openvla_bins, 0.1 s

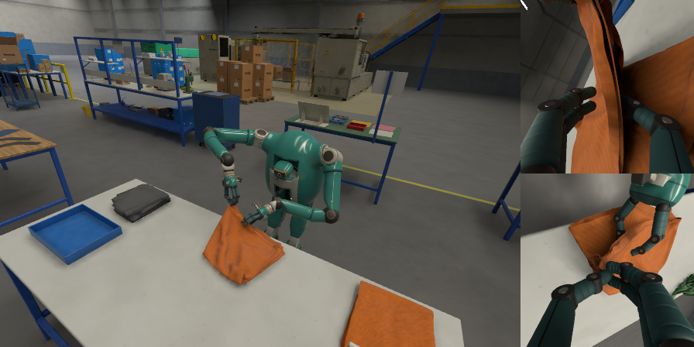R -152 161 1336, 10 99 8, 75 -2 -66, 0, tips 0 -2 141, 12 6 145, -12 6 145. L -84 271 1324, -78 42 -46, -18 55 81, 32, tips 0 26 145, 12 -23 147, -12 -23 147. Base. Camera 909, 5 -89 -45

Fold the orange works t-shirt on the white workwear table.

128 128 128 128 128 128 0 128 128 128 128 128 128 128 128 128 128 128 128 128 128 128 46 128 127 128 128 130 128 128 130 128 128 128 128
